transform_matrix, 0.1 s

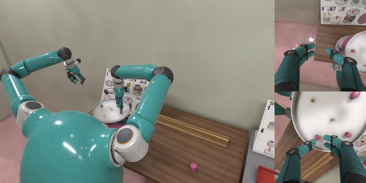R 435 24 1003, 1 1 -100, 80 59 2, 19, tips 0 -19 146, 12 16 147, -12 17 147. L 468 326 1097, 33 6 -94, -6 -99 -9, 29, tips 0 23 145, 12 -22 146, -12 -22 147. Base. Camera -431 -471 1753, 77 34 -55, 39 -92 -3
right matrix: -0.593 0.805 0.013 0.435 0.805 0.593 0.014 0.024 0.004 0.019 -1.000 1.003; gripper: 0.019; thumb: 0.000 -0.019 0.146; index: 0.012 0.016 0.147; middle: -0.012 0.017 0.147
left matrix: 0.940 -0.064 0.335 0.468 -0.089 -0.994 0.059 0.326 0.329 -0.086 -0.940 1.097; gripper: 0.029; thumb: 0.000 0.023 0.145; index: 0.012 -0.022 0.146; middle: -0.012 -0.022 0.147
base: 0.000 0.000 0.000

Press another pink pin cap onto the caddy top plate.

right matrix: -0.593 0.805 -0.006 0.441 0.805 0.593 -0.005 0.027 -0.001 -0.008 -1.000 0.997; gripper: 0.018; index: 0.012 0.016 0.146
left thumb: 0.000 0.024 0.145; middle: -0.012 -0.022 0.146
